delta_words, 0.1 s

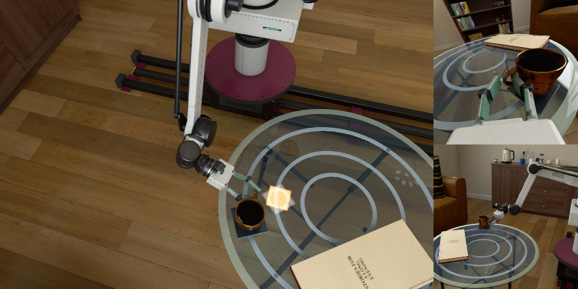R 98 895 348, 85 28 -45, -46 0 -89, 26. Base. Camera 954, -2 86 52, 100 3 0

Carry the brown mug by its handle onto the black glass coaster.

R left 3 tipaway 0 open 1 B500500500
